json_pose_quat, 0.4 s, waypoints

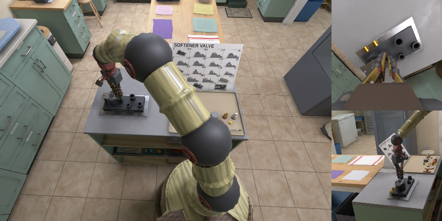R 660 245 122, 0 0 -100, -76 -65 0, 7. Camera 44 173 861, 49 -17 -86, -32 -95 0
{"arm": {"position": [0.660, 0.245, 0.122], "rotation": [0.001, 0.909, -0.418, -0.002], "gripper": 0.007}}

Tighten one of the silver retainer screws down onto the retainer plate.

{"arm": {"position": [0.660, 0.245, 0.123], "rotation": [0.001, 0.907, -0.422, -0.002], "gripper": 0.022}}
